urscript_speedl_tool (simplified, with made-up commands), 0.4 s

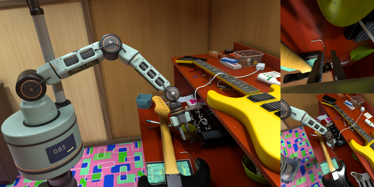R 166 641 845, 25 85 -47, 96 -15 24, 18. Camera 704, -4 41 91, 100 10 0

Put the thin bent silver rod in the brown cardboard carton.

speedl(in_tool([-0.031, -0.022, 0.085, 0.05, -0.09, -0.34]), a=5)
rq_move(197)
